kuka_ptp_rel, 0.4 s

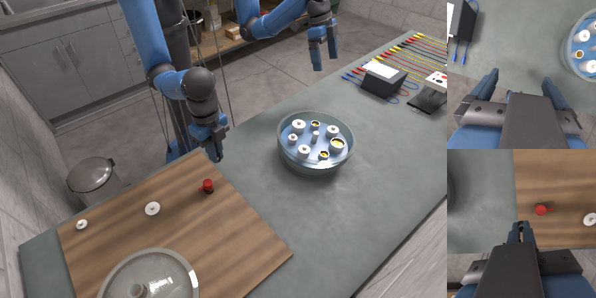R joints 13 8 113 2 -112 -11, 485 -304 109, 17 -1 -99, -3 -100 1, 11. L joints -1 8 126 -1 -111 1, 508 209 184, 39 0 -92, 0 -100 0, 94. Torso joints 747. Base. Camera 850 -601 663, -49 44 -75, 71 70 -5

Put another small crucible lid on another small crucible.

R: PTP_REL {A1 -10.97, A2 9.12, A3 -9.15, A4 -2.11, A5 0.09, A6 9.79}
R: GRIP(7.0)
L: PTP_REL {A1 -0.02, A2 -0.02, A3 0.05, A4 -0.02, A5 -0.02, A6 0.01}
